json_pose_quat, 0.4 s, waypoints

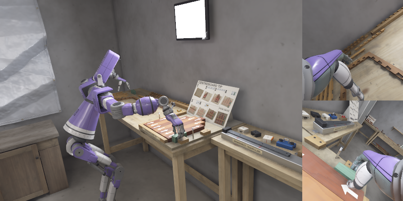R 331 -743 60, 2 1 -100, 10 -99 -1, 38, tips 13 21 124, 20 73 125, 4 74 124, -13 75 122. L 438 343 152, 0 0 -100, -100 0 0, 96, tips 15 12 123, 21 -106 124, 4 -106 125, -13 -107 122. Base. Camera -443 -1888 703, 45 85 -28, 87 -49 -10
{"right": {"position": [0.331, -0.743, 0.060], "rotation": [0.003, -0.999, -0.052, -0.008], "gripper": 0.038, "thumb": [0.013, 0.021, 0.124], "index": [0.020, 0.073, 0.125], "middle": [0.004, 0.074, 0.124], "ring": [-0.013, 0.075, 0.122]}, "left": {"position": [0.438, 0.343, 0.152], "rotation": [0.001, 0.707, -0.707, 0.000], "gripper": 0.096, "thumb": [0.015, 0.012, 0.123], "index": [0.021, -0.106, 0.124], "middle": [0.004, -0.106, 0.125], "ring": [-0.013, -0.107, 0.122]}, "base": [0.000, 0.000, 0.000]}

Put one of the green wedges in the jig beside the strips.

{"right": {"position": [0.331, -0.743, 0.059], "gripper": 0.049, "thumb": [0.016, 0.013, 0.125], "index": [0.020, 0.078, 0.125], "middle": [0.004, 0.077, 0.125], "ring": [-0.013, 0.077, 0.122]}}
